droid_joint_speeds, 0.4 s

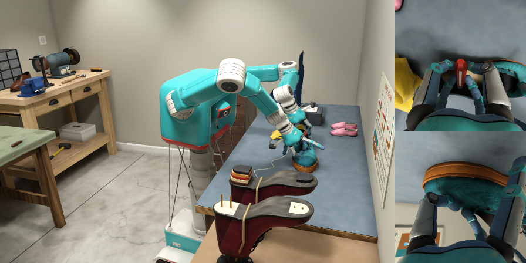R joints 121 45 -125 110 62 -28 37, 535 -103 60, 50 27 -82, 17 90 40, 7, tips 0 -9 105, 96 0 108, 0 12 109, -96 0 108. L joints 99 28 -81 94 -111 92 65, 510 41 88, 44 18 -88, 85 -41 34, 24, tips 0 19 123, 18 0 124, 0 -18 122, -19 0 122. Torso joints 321. Base. Camera 759 -1400 668, -45 81 -36, 88 46 -6

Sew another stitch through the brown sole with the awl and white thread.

[-0.04, -0.01, 0.01, -0.02, -0.05, -0.01, 0.03, 0.95, 0.000, 0.004, -0.003, -0.014, 0.000, 0.012, 0.000, -0.011, -0.006, 0.012, 0.000, 0.011, 0.00, 0.00, 0.00, -0.01, 0.00, 0.00, -0.01, 0.93, 0.000, 0.000, 0.000, 0.000, 0.000, 0.000, 0.000, 0.000, 0.000, 0.000, 0.000, 0.000, -0.001, 0.000, 0.000, 0.000]
